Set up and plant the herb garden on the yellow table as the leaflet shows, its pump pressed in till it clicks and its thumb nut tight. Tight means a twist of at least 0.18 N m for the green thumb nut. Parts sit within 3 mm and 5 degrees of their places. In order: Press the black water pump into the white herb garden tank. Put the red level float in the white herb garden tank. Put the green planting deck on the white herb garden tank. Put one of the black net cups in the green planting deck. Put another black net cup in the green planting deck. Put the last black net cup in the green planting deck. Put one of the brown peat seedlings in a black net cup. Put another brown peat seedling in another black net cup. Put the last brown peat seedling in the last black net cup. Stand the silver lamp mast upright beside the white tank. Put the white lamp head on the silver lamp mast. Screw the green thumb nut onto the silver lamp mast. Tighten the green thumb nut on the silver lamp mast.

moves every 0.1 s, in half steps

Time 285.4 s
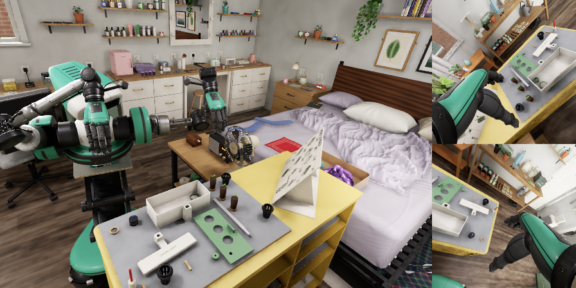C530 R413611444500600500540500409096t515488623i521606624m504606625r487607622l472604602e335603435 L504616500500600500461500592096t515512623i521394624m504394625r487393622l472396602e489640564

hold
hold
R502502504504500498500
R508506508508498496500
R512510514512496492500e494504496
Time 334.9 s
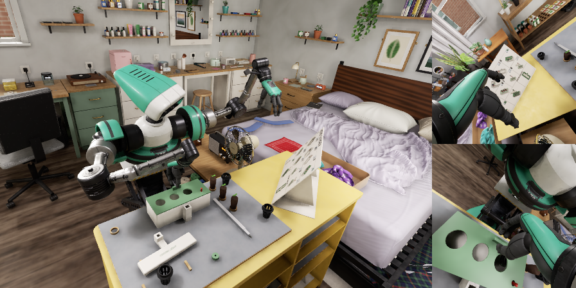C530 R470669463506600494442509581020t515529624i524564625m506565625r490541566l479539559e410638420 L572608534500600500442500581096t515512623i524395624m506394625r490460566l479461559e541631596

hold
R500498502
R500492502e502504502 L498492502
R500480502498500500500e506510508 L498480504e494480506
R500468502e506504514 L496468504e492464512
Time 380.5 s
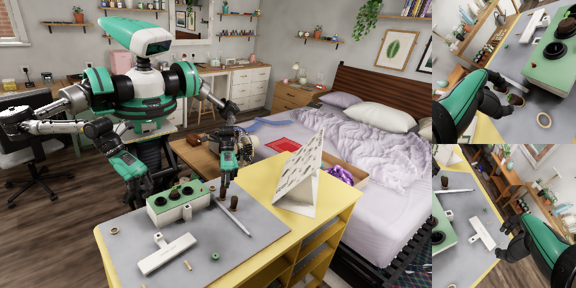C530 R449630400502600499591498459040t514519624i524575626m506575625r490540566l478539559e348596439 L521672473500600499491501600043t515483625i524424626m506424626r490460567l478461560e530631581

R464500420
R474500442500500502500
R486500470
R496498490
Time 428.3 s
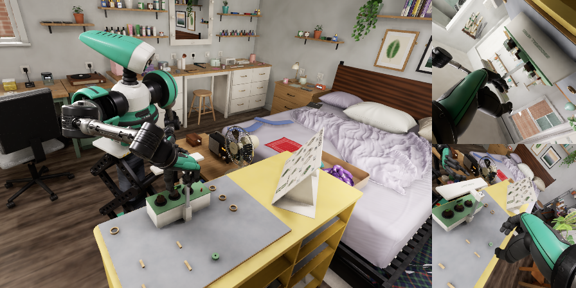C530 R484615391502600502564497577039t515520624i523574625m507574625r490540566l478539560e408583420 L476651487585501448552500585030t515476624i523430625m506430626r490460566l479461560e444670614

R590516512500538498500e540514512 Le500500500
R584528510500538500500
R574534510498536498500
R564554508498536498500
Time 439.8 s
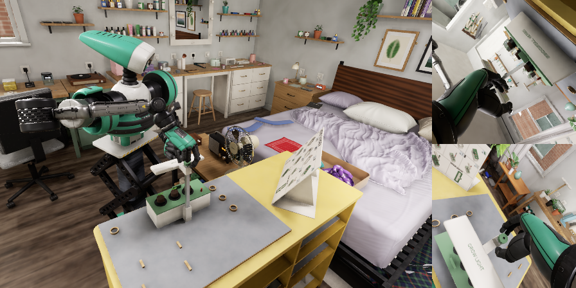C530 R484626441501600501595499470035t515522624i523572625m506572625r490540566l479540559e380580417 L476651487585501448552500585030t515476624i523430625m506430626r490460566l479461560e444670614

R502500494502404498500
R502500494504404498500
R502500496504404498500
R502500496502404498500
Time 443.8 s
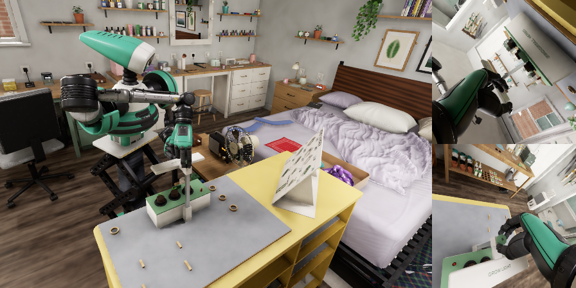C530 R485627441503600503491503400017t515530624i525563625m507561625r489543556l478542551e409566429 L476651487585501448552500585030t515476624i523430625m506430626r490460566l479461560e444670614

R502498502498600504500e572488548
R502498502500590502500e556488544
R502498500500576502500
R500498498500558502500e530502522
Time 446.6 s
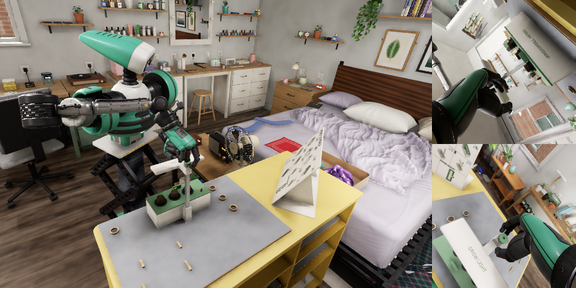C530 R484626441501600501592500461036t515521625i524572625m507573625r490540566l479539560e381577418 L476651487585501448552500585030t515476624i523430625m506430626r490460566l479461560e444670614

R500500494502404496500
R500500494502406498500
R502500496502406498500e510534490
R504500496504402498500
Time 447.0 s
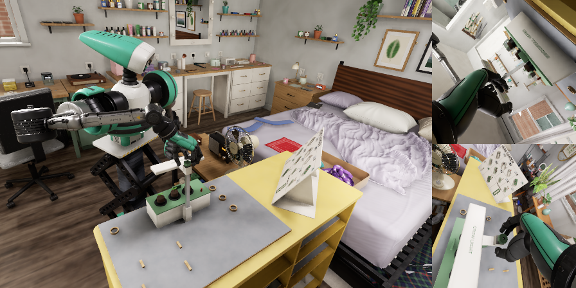C530 R484626440502600500595498530036t515521625i524572625m507573625r490540566l479539560e378586415 L476651487585501448552500585030t515476624i523430625m506430626r490460566l479461560e444670614

R504502496504396500500
R504500498502394500500
R504500500502392500500
R504500500502390500500
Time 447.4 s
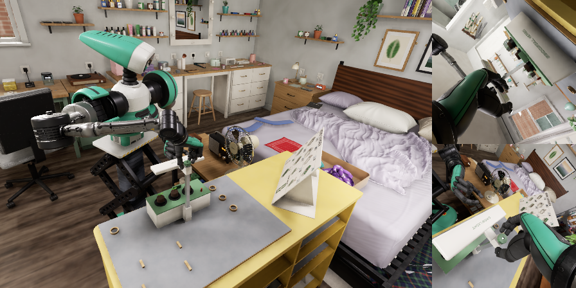C530 R484626439502600501546498589036t515521625i524572625m507573625r490540566l479539560e393589415 L476651487585501448552500585030t515476624i523430625m506430626r490460566l479461560e444670614

R504500502502392500500t500503500i500498500m500498500e604502522
R502498504502406500500t500506500i500495500m500495500
R502498506500424500500i500495500m500495500
R500500504500442502500t500506500i500495500m500495500e556492524
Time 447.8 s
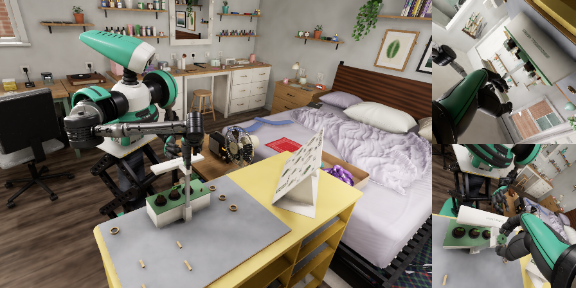C530 R485627440503600502478499597028t515526625i524568625m507569625r490540566l479539560e411590420 L476651487585501448552500585030t515476624i523430625m506430626r490460566l479461560e444670614

R498500502500458502500t500505500i500495500m500495500
R498500502498478502500t500505500i500495500m500495500
R500500502t500505500i500495500m500495500
R500498500500502500500t500500499i500499500m500495500
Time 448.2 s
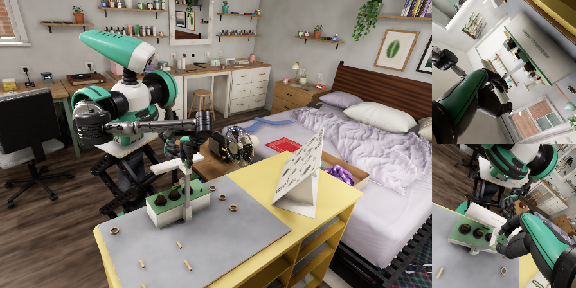C530 R485627441502600502459499591020t515529625i524564626m507563626r490540566l479539560e416588422 L476651487585501448552500585030t515476624i523430625m506430626r490460566l479461560e444670614

R500500500500506500500t500505498i499498499m500499499
R500500498500518500500t500510497i499495498m500497498r500501499l500500499
R500500498500532502500t501516496i499493498m499495497r500500497l500500497
R498500496500552502500t501512497i499494499m499495498l501500497
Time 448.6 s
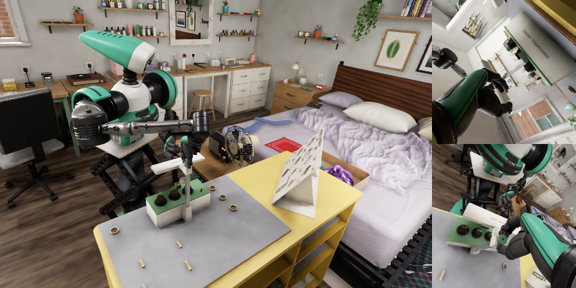C530 R485627440502600502472499596018t514530624i524563625m507563625r490540565l479539559e414589421 L476651487585501448552500585030t515476624i523430625m506430626r490460566l479461560e444670614

R498500496500570500500t503512497r500500497
R498500496500590500500t503513497i499493498m500494498r500500497l501501497e416500474
R498500496500604500500t503514496
R496500498502608500500t503515495i499492497m500493497r500500497e398496484
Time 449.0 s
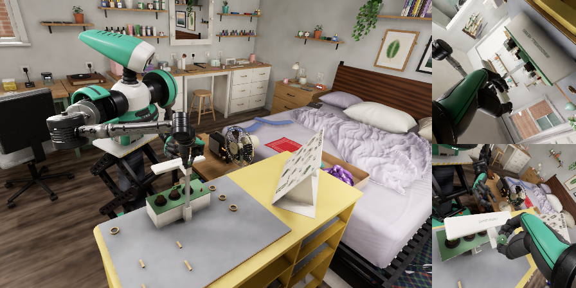C530 R485627439501600501525499597017t514530624i524563626m506563625r490540561l479540556e397589415 L476651487585500448552500585030t515476624i523430625m506430626r490460566l479461560e443669614

R496500500502608500500t503515496r500501497l500500498
R496500500500606500500l500500498
R496498502500604500500r500501498l500500498
R498498504500600500500e454488504
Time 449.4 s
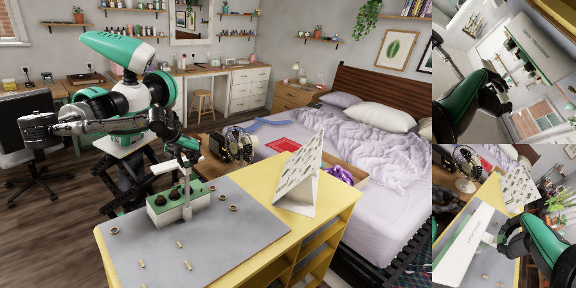C530 R484626439501600502591498542017t514530624i524563625m506562625r490541558l479540553e380589414 L476651487585501448552500585030t515476624i523430625m506430626r490460566l479461560e444670614

R498498504500596500500r500501498l500501498
R500498504500598502500
R500500504500602502500e524464508
R502498502498604502500t504515495r500502499l500501500
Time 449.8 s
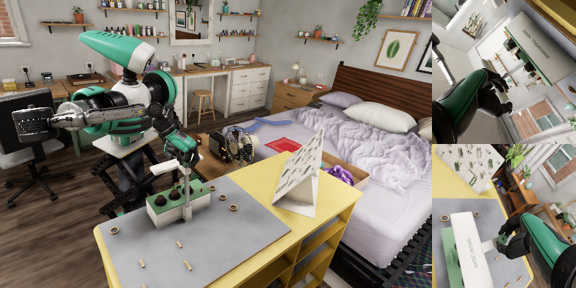C530 R484626440502600503595499470017t514530625i524563625m506562625r490542556l478541551e379584415 L476651487585501448552500585030t515476624i523430625m506430626r490460566l479461560e444670614

R502498502498608502500e570442520
R502498504496610502500
R502498502496610504500e600442538
R502498502498610504500
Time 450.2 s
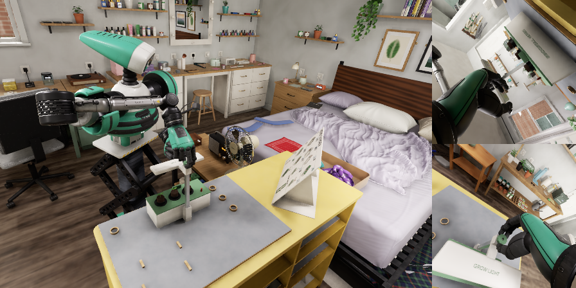C530 R484627441503600503554501416017t515530624i524563625m506562625r490543556l478542551e396572421 L476651487585501448552500585030t515476624i523430625m506430626r490460566l479461560e444670614

R502496502498612504500e598464548
R502498502498610504500
R502498502498610504500e582476556
R502498502500604502500e568470560
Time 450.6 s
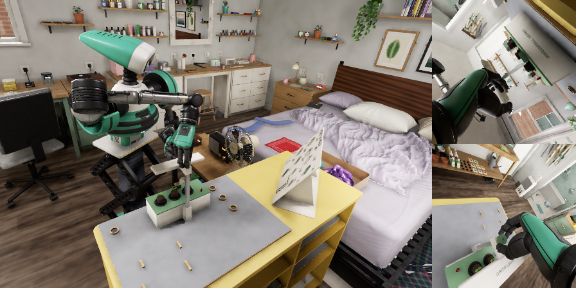C530 R485627441502600502465503407017t515530624i524563625m506562625r490543556l478542551e415567431 L476651487585501448552500585030t515476624i523430625m506430626r490460566l479461560e444670614

R502496500500588502500e550482546
R500496498500568502500
R500498498500550502500e526496524
R498500498500534502500
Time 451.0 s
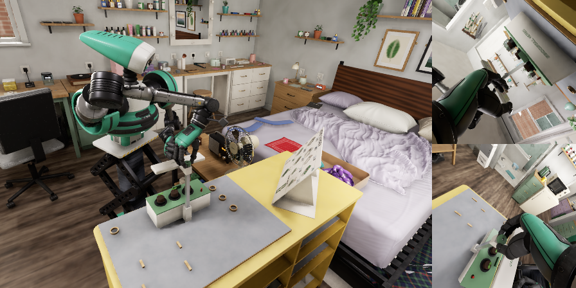C530 R485627441502600502421503438017t515530624i524563625m506562625r490543556l478542551e424564439 L476652487585501448552500585030t515476624i523430625m506430626r490460566l479461560e444670614

R500498500500516500500e506492512
R500498502500504500500
hold
hold
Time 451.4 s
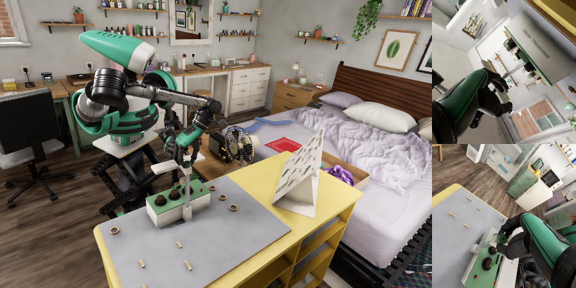C530 R485627441502600502417502444017t516530624i524563625m506562625r490543556l478542551e425563441 L476651487585501448552500585030t515476624i523430625m506430626r490460566l479461560e444670614

hold
Rt502513496i499493498m500495498
R498498500500498500500t501505499i499497500m500498500
R498498500500496500500t500499500i500501500m500501500
R500498500500494500500t500499500i500501500m500501500
R500498502500482500500t500499500i500502500m500502500
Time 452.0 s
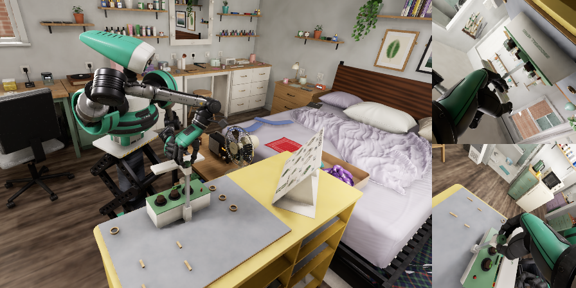C530 R485627441502600502419502442020t515528625i524565625m506564625r490543556l478542551e424563441 L476651487585501448552500585030t515476624i523430625m506430626r490460566l479461560e444670614

R500498502500466498500t500498500i500502500m500502500
R498500502500446498500t500495500i500504500m500504500
R498500502500430500500t500493500i500507500m500507500r500499502l500500503
R498500504500412500500i500505500r500498506l501498505e448484478
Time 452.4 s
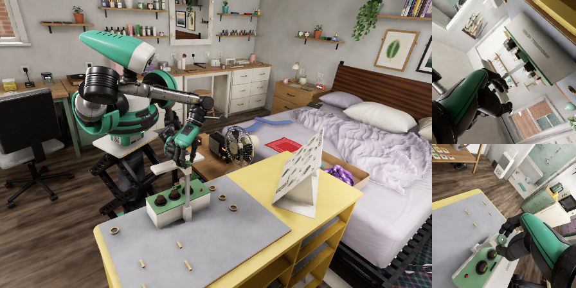C530 R485627442502600502440503420026t515526625i524568626m506567625r490543556l478542551e419561438 L476651487585501448552500585030t515476624i523430625m506430626r490460566l479461560e444670614

R496500504500400498500r500498504l501498506
R496500500500394498500m500502500r500498507l500499503
R496500500502392498500l500500502
R498500500502392498500r500499505l500500502e408548440
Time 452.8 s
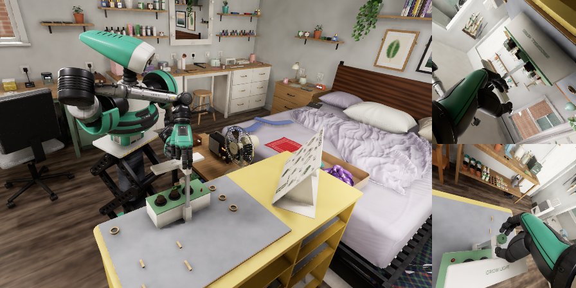C530 R484627442502600502522502402035t515521624i524572626m506572625r490540564l478540557e402562428 L476651487585501448552500585030t515476624i523430625m506430626r490460566l479461560e444670614

R498500498500394498500
R498500498500394498500
R498500498502394498500l501499501e414564466
R498500498502396498500
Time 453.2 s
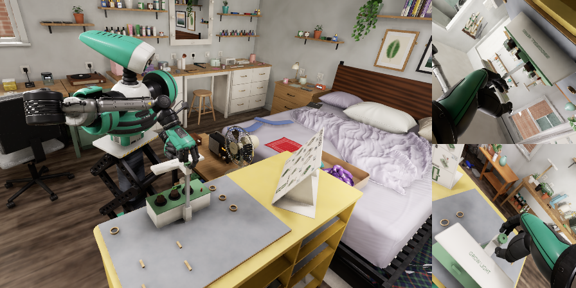C530 R484627441501600502580500440036t515521624i524572626m506572625r490540566l478540559e384575418 L476651487585501448552500585030t515476624i523430625m506430626r490460566l479461560e444670614

R500500496502400496500
R500500496502404496500
R500500494502406498500
R502500494502404500500e520538488
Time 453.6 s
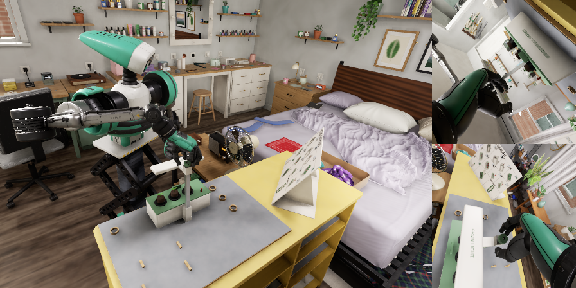C530 R484626440502600500598498519036t515521624i524572626m506572625r490540566l479539559e377585415 L476651487585501448552500585030t515476624i523430625m506430626r490460566l479461560e444670614

R504500496504402500500
R504502496504398500500
R504500498502394498500
R504500500502392498500e590502508
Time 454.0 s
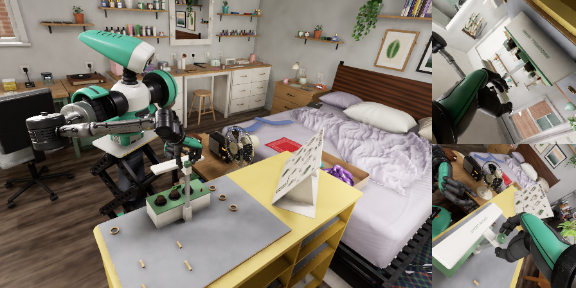C530 R484626439502600501558498581036t515521624i524572626m506572625r490540566l479539559e389590414 L476651487585501448552500585030t515476624i523430625m506430626r490460566l479461560e444670614

R504500502502392500500
R502498504500400500500t500505500i500494500m500495500e598494524 Le500500500
R502500506500416500500
R502500504500434502500t500505500i500494500m500495500
